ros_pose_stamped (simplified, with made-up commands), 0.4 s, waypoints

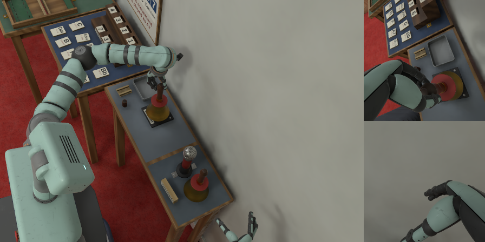R 542 -250 372, 20 93 -31, 98 -20 6, 81, tips 13 -10 103, 18 89 104, 3 90 105. L 541 358 206, 25 -38 -89, 50 -74 45, 24, tips 20 -21 104, 17 -59 105, 2 -56 105. Base. Camera 167 -432 1416, 28 44 -85, 92 -36 12
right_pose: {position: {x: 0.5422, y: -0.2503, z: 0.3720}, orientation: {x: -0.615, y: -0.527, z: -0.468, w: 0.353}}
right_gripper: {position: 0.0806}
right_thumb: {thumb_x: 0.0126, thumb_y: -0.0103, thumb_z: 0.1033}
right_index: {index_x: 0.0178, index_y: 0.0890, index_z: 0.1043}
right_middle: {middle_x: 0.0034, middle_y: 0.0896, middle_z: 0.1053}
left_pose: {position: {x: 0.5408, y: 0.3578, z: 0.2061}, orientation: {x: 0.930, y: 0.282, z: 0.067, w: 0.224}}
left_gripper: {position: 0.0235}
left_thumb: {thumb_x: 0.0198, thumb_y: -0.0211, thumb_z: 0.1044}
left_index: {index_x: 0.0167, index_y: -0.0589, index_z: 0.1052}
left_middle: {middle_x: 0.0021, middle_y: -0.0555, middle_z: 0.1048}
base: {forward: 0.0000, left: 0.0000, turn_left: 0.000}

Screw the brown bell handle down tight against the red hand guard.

right_pose: {position: {x: 0.5425, y: -0.2505, z: 0.3719}, orientation: {x: -0.615, y: -0.527, z: -0.468, w: 0.353}}
left_pose: {position: {x: 0.5419, y: 0.3585, z: 0.2047}, orientation: {x: 0.929, y: 0.289, z: 0.073, w: 0.221}}
left_gripper: {position: 0.0292}
left_thumb: {thumb_x: 0.0196, thumb_y: -0.0180, thumb_z: 0.1047}
left_index: {index_x: 0.0166, index_y: -0.0622, index_z: 0.1053}
left_middle: {middle_x: 0.0022, middle_y: -0.0591, middle_z: 0.1047}
